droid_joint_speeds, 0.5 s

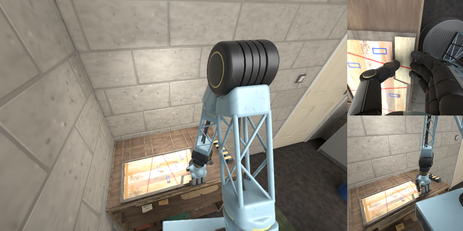R joints -8 27 -2 147 36 2 139, 438 43 59, 8 2 -100, -98 -19 -8, 25, tips 0 -25 176, 30 23 178, 0 23 178, -30 23 178. Torso joints 571. Base. Camera 26 198 885, 79 -4 -61, -5 -100 0

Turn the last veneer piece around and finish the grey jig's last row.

[-0.05, 0.05, 0.02, -0.03, 0.04, -0.03, 0.03, 0.93, 0.000, 0.000, 0.000, 0.000, 0.000, 0.000, 0.000, 0.000, 0.000, 0.000, 0.000, 0.000, 0.000, 0.000, 0.000, 0.000]
